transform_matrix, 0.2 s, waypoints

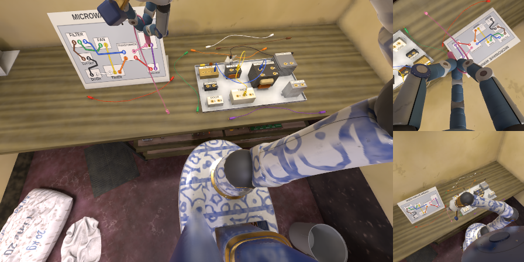R 314 207 1278, 40 32 -86, 72 47 51, 0, tips 0 -12 146, 6 1 149, -6 0 149. Base. Head -7 66. Camera 0 145 1455, 41 -5 -91, -12 -99 0
matrix: -0.566 0.721 0.400 0.314 0.823 0.470 0.319 0.207 0.042 0.510 -0.859 1.278; gripper: 0.000; thumb: 0.000 -0.012 0.146; index: 0.006 0.001 0.149; middle: -0.006 0.000 0.149
base: 0.000 0.000 0.000
head: -0.120 1.149

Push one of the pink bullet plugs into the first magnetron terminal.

matrix: -0.566 0.720 0.400 0.314 0.823 0.469 0.321 0.206 0.043 0.511 -0.858 1.279; thumb: 0.000 -0.007 0.144; index: -0.008 -0.004 0.142; middle: 0.007 -0.005 0.142
base: -0.009 -0.036 0.000
